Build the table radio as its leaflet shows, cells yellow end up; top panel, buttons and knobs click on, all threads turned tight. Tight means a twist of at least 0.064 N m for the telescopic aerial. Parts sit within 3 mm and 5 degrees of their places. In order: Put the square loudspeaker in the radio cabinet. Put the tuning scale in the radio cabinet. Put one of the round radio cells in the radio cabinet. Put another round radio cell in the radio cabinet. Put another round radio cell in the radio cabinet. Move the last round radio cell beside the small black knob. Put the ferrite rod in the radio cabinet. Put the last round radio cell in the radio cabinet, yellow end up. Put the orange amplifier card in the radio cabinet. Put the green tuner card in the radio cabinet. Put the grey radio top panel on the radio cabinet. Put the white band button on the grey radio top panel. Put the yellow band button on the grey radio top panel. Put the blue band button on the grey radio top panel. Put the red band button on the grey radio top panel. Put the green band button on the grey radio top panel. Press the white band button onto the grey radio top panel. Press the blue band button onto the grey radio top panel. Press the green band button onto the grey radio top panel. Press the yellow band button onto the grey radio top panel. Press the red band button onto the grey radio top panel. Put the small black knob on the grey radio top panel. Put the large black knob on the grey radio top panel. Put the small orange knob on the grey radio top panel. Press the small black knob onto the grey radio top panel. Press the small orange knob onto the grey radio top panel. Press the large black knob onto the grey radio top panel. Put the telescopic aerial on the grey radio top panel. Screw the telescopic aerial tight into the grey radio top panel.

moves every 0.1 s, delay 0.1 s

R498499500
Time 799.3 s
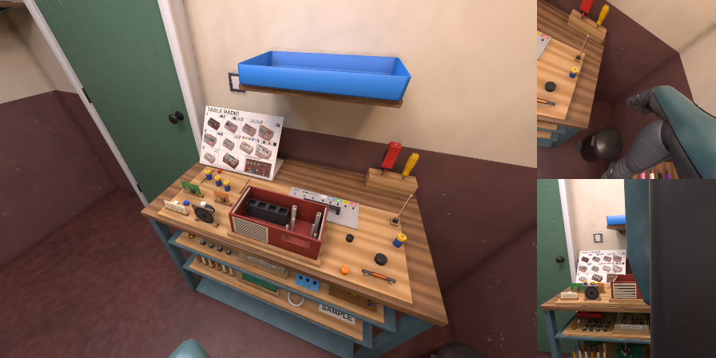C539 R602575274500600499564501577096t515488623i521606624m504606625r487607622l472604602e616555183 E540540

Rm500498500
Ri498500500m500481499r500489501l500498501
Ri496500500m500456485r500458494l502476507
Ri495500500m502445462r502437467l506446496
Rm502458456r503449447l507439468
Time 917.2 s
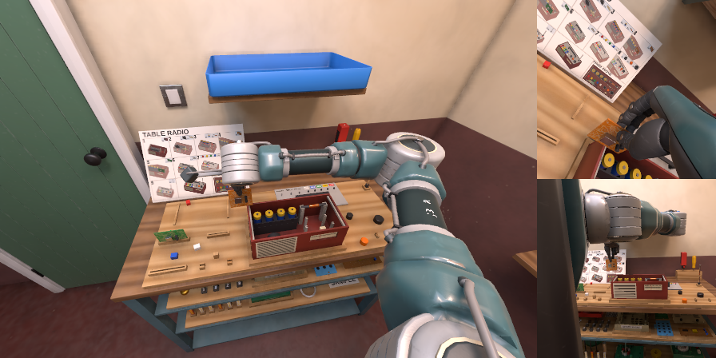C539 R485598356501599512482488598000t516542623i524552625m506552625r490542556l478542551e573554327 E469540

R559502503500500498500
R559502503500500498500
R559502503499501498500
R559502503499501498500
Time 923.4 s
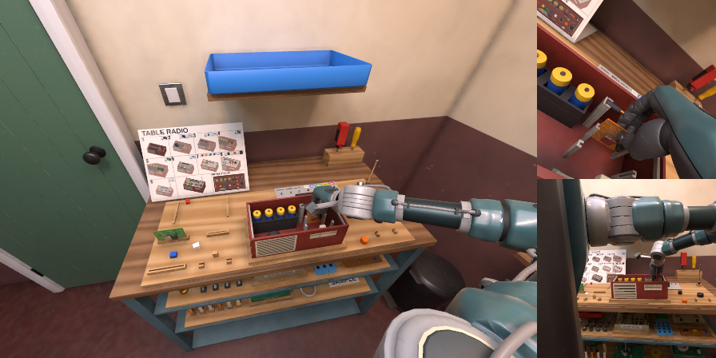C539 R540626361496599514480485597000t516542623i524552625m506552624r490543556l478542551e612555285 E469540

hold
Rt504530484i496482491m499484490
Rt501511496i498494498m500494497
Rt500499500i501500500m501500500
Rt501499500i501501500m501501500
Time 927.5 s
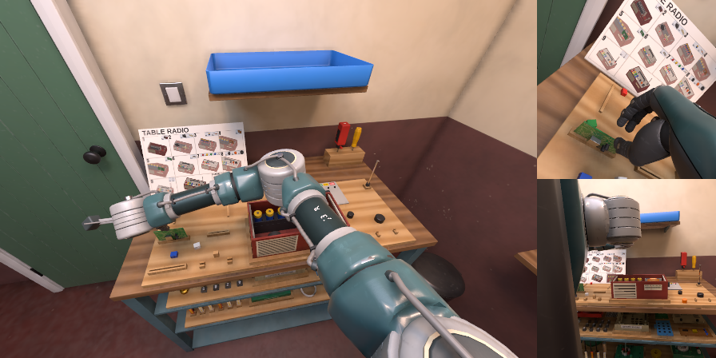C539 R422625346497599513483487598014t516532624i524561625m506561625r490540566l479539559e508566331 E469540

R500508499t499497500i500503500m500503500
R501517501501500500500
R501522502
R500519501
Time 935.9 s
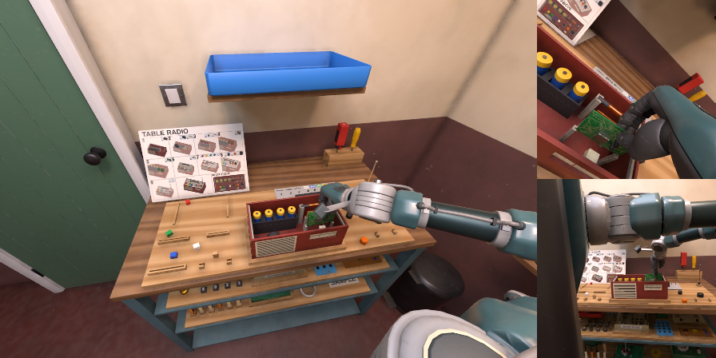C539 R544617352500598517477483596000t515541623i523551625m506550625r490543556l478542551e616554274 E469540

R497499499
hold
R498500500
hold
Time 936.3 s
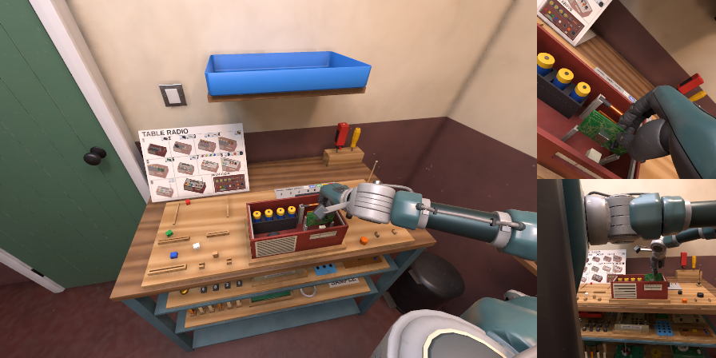C539 R543616352500598517477483596000t515541623i523551625m506550625r490543556l478542551e616554274 E469540

hold
hold
Rt504539475
hold
R499500499
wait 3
R499499499500501501500
R499500498500502501500
R500500498500502501500
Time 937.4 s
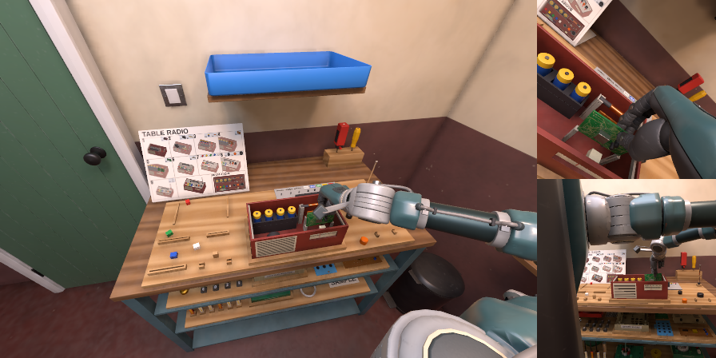C539 R543617352500598517478483596000t515541623i523551625m506550625r490543556l478542551e616554275 E469540

R500500499500500501500
R499500501500497501500
R499500501500495501500
R500500499500500501500
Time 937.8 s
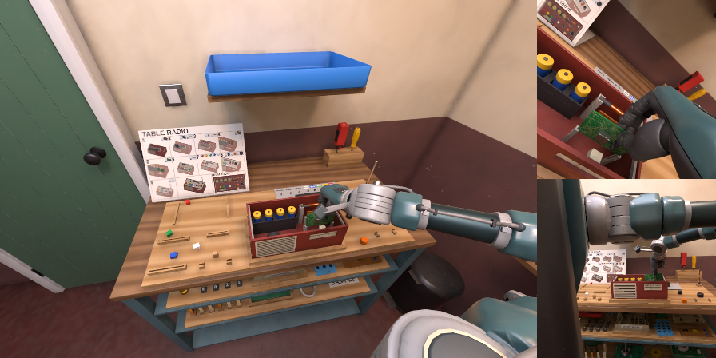C539 R543617353498599517476483596000t515541623i523551625m506550625r490543556l478542551e616554274 E469540

R501500497500505502500
R501501498500503502500
R501501500499498502500
R501502501498497502500
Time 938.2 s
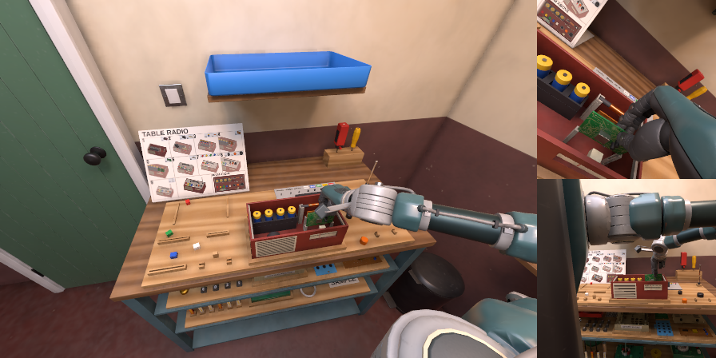C539 R544617352496598517479483596000t515541623i523551625m506550625r490543556l478542551e616554273 E469540

R501503501498499502500
hold
hold
hold
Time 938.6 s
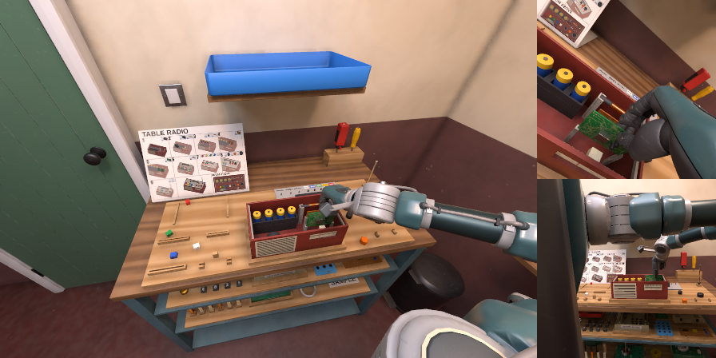C539 R544618353494599515478484596000t515541623i523551625m506550625r490543556l478542551e616554273 E469540

R499507499
R500514499
R500518499
R499516499
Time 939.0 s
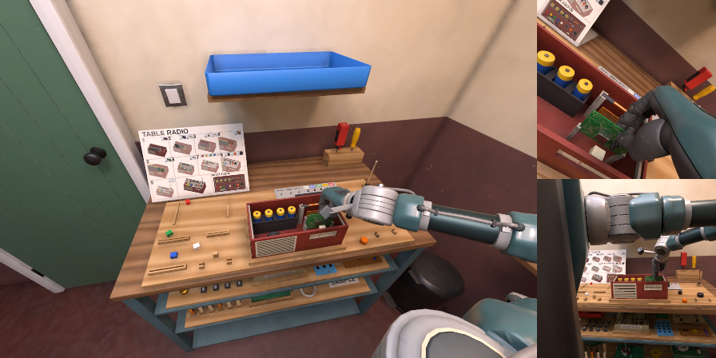C539 R544622353494599515478484596000t515541623i523551625m506550625r490543556l478542551e616554274 E469540

R499511499
R499506499
hold
hold
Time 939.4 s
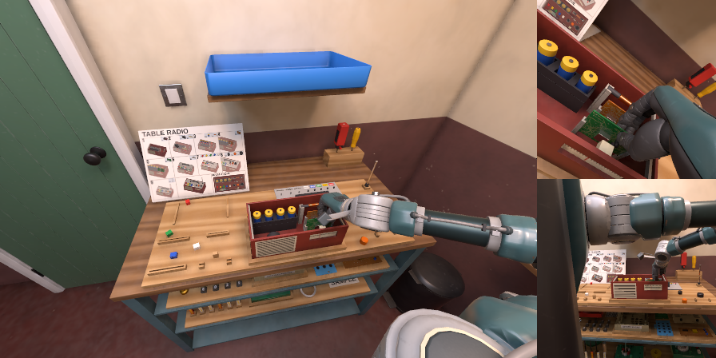C539 R544626353494599515478484596000t515541623i523551625m506550625r490543556l478542551e616554275 E469540

hold
Rt501522490i498489495m499488493
Rt499500500i500499500m500499500
Rt500499500i500501500m501501500
Rt501499500i499502500m502502500
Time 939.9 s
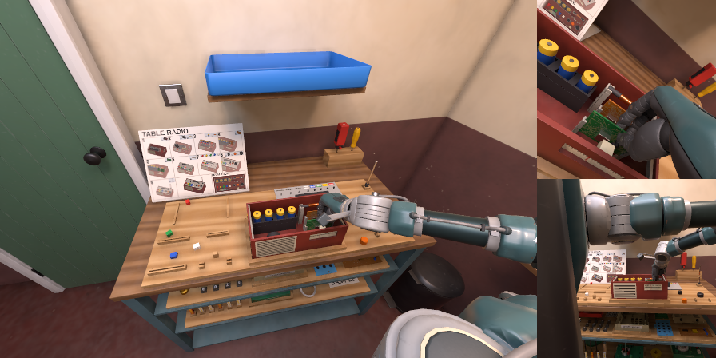C539 R544626353494599515478484596000t514539624i524552625m504551625r490543556l478542551e616554275 E469540

Rt500499499i499502499m501502499
Rt500499499i500503499m501502499
Rt500493500i500507500m501509500r500499504l500499501
Rl501498505
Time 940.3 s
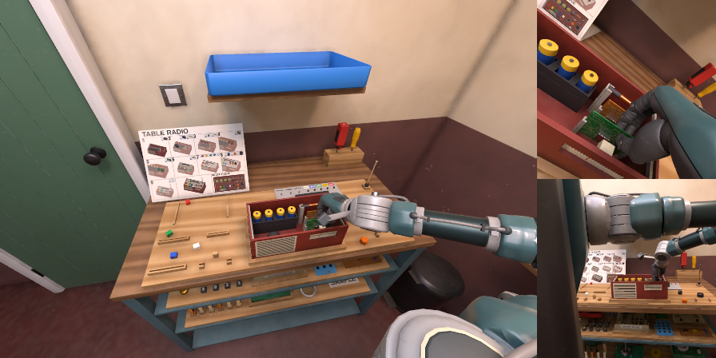C539 R544626353494599515478484596002t515537623i523555624m506554625r490543556l478542551e616554275 E469540

Rt500496501i500505501r500498507l500499504
Ri501502501l500499503
R499494499r500501503l500500502
R499483500499500499500r500500502e502501494
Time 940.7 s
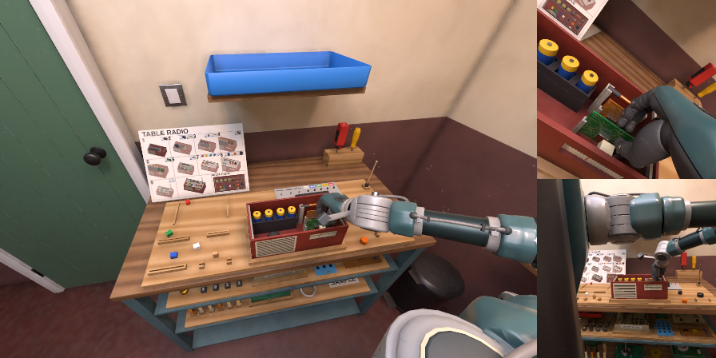C539 R544626353494599515478484596015t515532624i524561626m507562625r490541563l478540556e616554275 E469540

R499471507498501499500r500500502l500500502
R499463517498501499500
R499467530497501499500l500500502
R499478543496501499500r500499501
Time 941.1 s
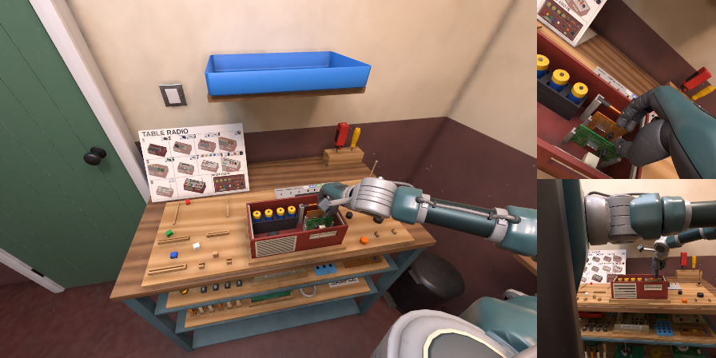C539 R544614358495599512478487597015t515532624i524561626m507562625r490541565l478540558e615554278 E469540

R499491551496502499500
R499501553496502499500
R499509551496502498500l501499501
R499516549496502498500
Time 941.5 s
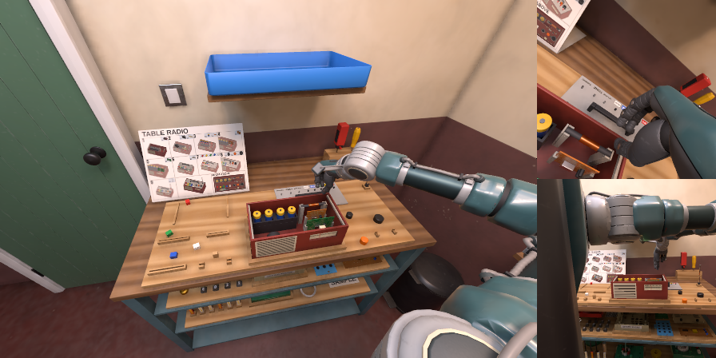C539 R544612378497600505480494598015t515532624i524561626m507562625r490540566l478540559e607556294 E469540

R499525542497501498500
R500534533498501499500
R501536521499501499500
R501531510499501499500
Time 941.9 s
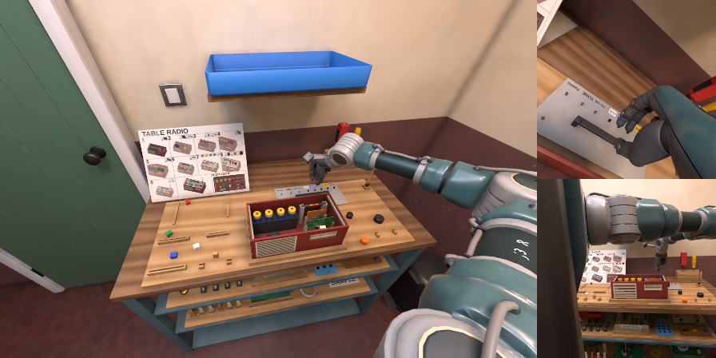C539 R544623395499600500482500598015t515532624i524561626m507562625r490540566l479539560e599559306 E469540

R500521502
R500511499
R500504499
hold
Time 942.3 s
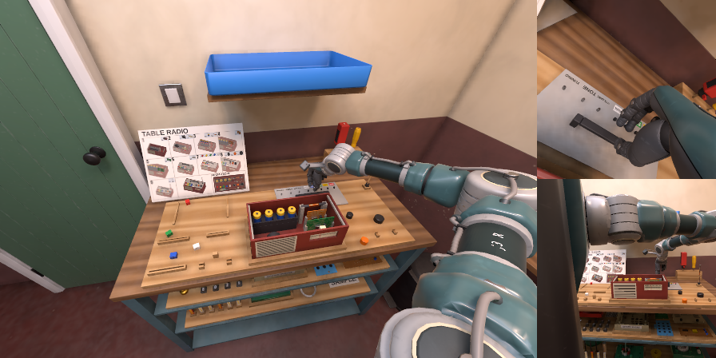C539 R544631397500600499482501598015t515532624i524561626m507562625r490540566l479539560e597560308 E469540

hold
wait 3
R500498498
hold
hold
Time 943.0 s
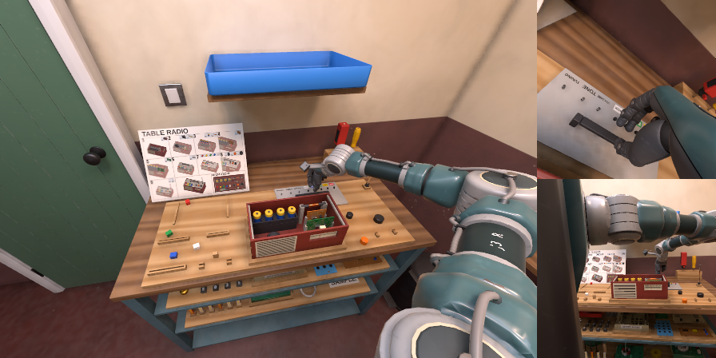C539 R544631397500600499482501598015t515532624i524561626m507562625r490540566l479539560e597560308 E469540

hold
R499509499t500494500i500506499m500506500
R499519500t500493500i500508499m500508500e495501506
R499524500500500499500i500507500
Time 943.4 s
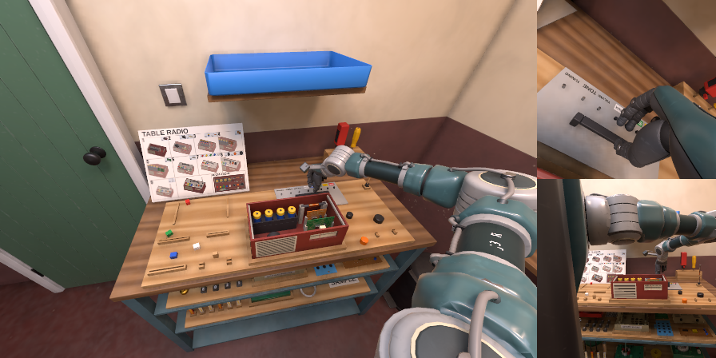C539 R544635397500600499483501598023t515528624i524566625m507566625r490540566l479539560e596561309 E469540

R499520500
R499514498
R500507498
hold
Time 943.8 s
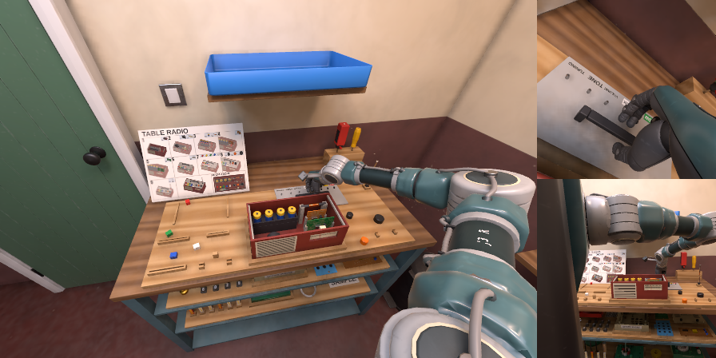C539 R544641397500600499483501598029t515525624i524569625m507570625r490540566l479539560e595562311 E469540

hold
hold
Rt500504500i500494500m500494500
Rt500510500i500488500m500489500
Rt501505499i499497499m500497499
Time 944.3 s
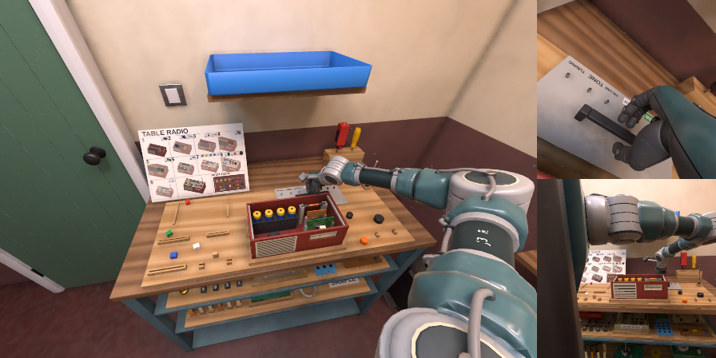C539 R544642397500600499482501598021t515528624i524564626m507565625r490540566l479539560e595562311 E469540

Rt503523492i498489496m499490495r500501498l500501498
Rt500501501i500497500m500496500r499500500l500501500
Rt500493502i501503501m500498502
Rt501512496i499494498m500495498r500500499l500499500
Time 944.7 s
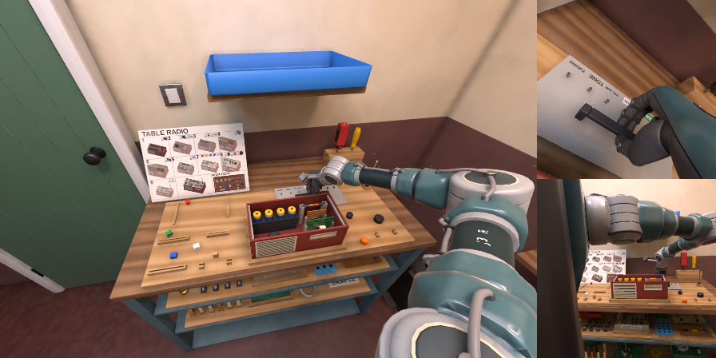C539 R544641397500600499482501598013t515532624i524560625m507560625r490540566l479540559e595562311 E469540

Rt504534482i497484492m499486491r500500497l500500498
Rt507547469i496476488m498479486l501500497
R499499499t507544471m498479487r500500497
R499492499t507544471i496475488m498476487r500500497l501501498
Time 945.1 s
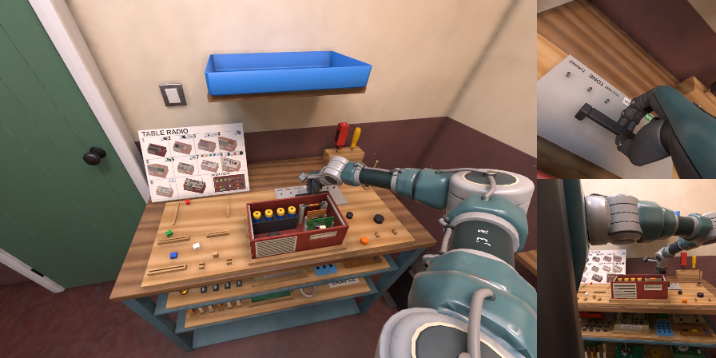C539 R544642397500600499482501598007t515537622i522559624m507559623r490540563l479540557e594562311 E469540

R499479498500501500500l501500498
R499463498500505500500r500500497l500500498
R499447499500512500500t507542473l500500498
R499437498500518500500t506539476i496477489m499478487r500501497l500500498
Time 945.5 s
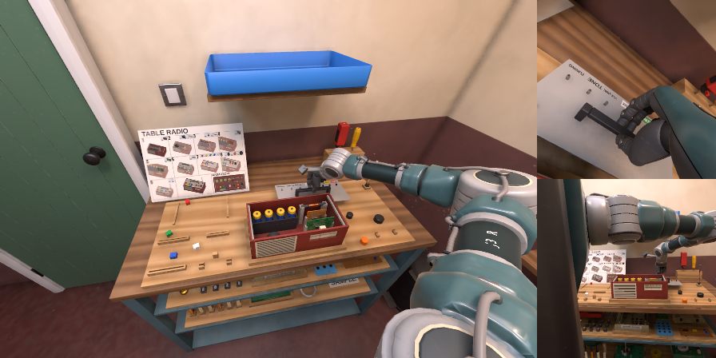C540 R544632397500600499487501599007t515537622i524559625m505559625r490540560l479540554e596561309 E469540

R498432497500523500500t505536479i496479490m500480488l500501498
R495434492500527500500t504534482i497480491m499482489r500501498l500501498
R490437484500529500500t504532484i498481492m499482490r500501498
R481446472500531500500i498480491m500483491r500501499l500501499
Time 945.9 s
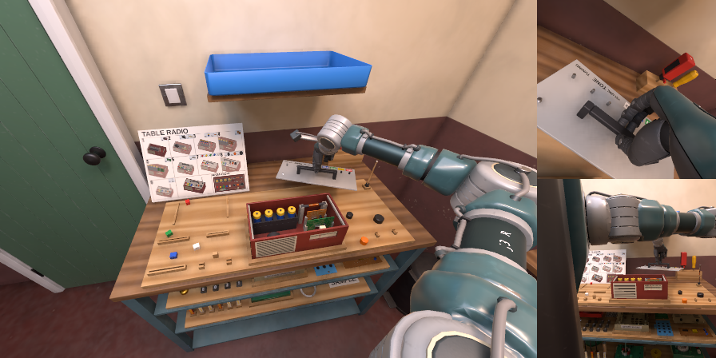C539 R542603394500600499526501597007t516536623i525559625m509559624r490541557l478541552e595556310 E469540

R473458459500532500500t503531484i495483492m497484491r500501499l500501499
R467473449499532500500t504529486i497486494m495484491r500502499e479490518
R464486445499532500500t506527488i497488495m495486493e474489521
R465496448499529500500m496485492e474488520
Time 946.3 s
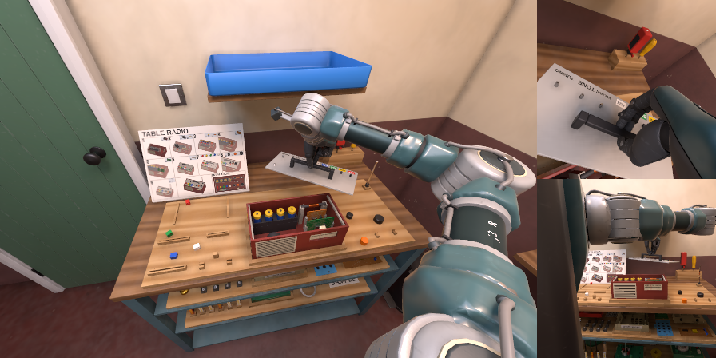C539 R531591376499600500566501575008t512536623i524558624m506560625r490543556l478542551e587553318 E469540

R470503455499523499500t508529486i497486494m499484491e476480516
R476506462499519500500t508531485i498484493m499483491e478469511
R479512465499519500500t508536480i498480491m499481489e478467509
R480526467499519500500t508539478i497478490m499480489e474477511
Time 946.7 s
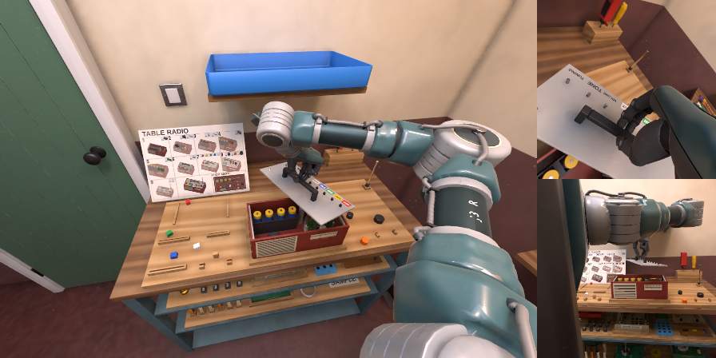C539 R520593359499600500585501552008t515536623i525558625m509559624r490543556l478542551e578542323 E469540

R483536473499518499500t507538479i495480491e474487512
R490536484499513500500t507535481i494484492m495481489e482498509
R497526493500507500500t510532484i498484493m499482490e491504505
R500514497500503500500i501481492m499485492
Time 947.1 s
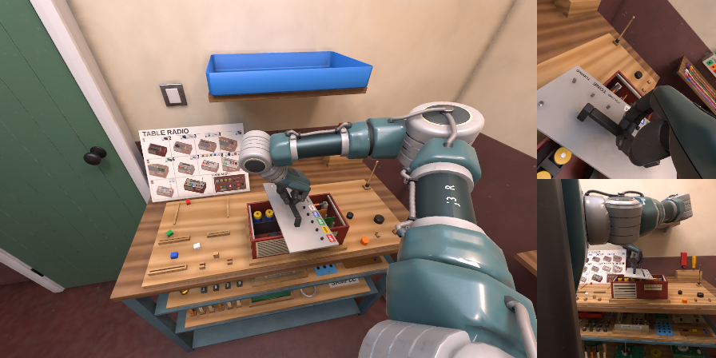C539 R516607352500600500594500535008t518535623i522559625m509557624r490543556l478542551e571540326 E469540

R500505498t503532484i498482492
Rt502530486i497484493m495486493
Rt502528487i498484493m497488493
Rm499488493
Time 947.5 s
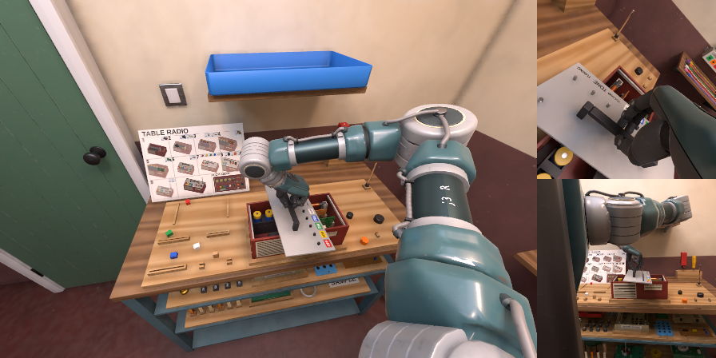C539 R516608352500600500594500534008t516536623i522560625m505557624r490543556l478542551e570541327 E469540

Rt504530486i498483493
R500500499t504532484i497483492m500486492
R500503499
R500505498i497482492m499485492
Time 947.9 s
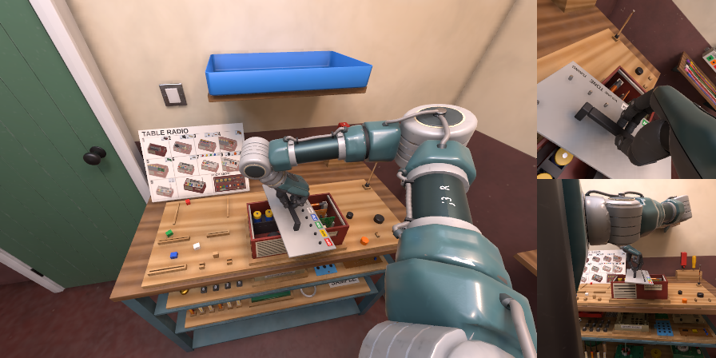C539 R516609352500600500594501535008t516536623i524559625m506558624r490543556l478542551e570541327 E469540

R499505498t505534482i496481491m499484491
R499505498t505535481
Rt506536480i498480490m499483490
R500502499t507541475i500476488m501481489
